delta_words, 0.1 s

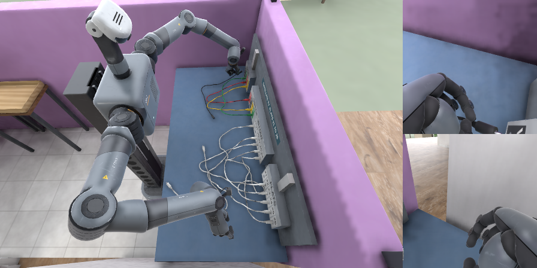R 79 842 87, 40 91 11, 10 8 -99, 6, tips 17 31 108, 25 62 109, 6 44 75, -13 40 66. L 221 906 1077, 54 84 -6, 63 -45 -64, 0, tips 13 -40 107, 24 -49 110, 6 -45 63, -14 -43 57. Base. Camera 984, -3 85 53, 100 4 0

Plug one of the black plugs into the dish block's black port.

R right 0 close 1t500500500i500500500m500499499r500500500 L right 1 tipright 1 open 1t505494497i500508494m500500500r500500500
